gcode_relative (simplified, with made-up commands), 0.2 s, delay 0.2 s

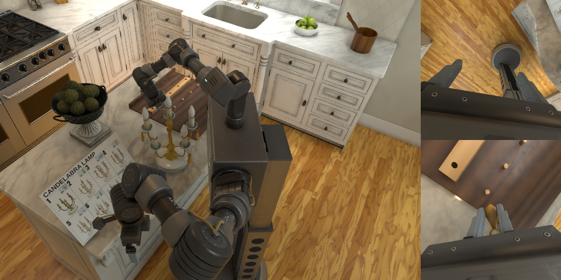R 368 -610 112, -26 -28 -92, -90 -28 34, 25. L 359 361 441, 0 0 -100, 0 -100 0, 110. Base. Camera 196 809 1341, -6 -69 -73, -100 4 4

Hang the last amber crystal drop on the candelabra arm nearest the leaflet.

T1 G91 G1 X27.8 Y35.9 Z18.9 A4.0 B1.2 C9.6 S18.7
